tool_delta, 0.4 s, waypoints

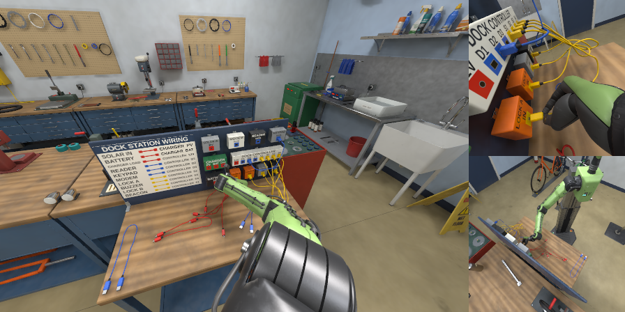R 20 657 655, -17 67 72, 96 27 -3, 0, tips 10 41 122, 16 55 125, 6 44 67, -10 42 59. Base. Head -60 36. Camera 751, 0 58 82, 100 0 0

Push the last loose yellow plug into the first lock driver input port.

R507497509501500500501t510531484i508465480m500501498r500500499 B500500500
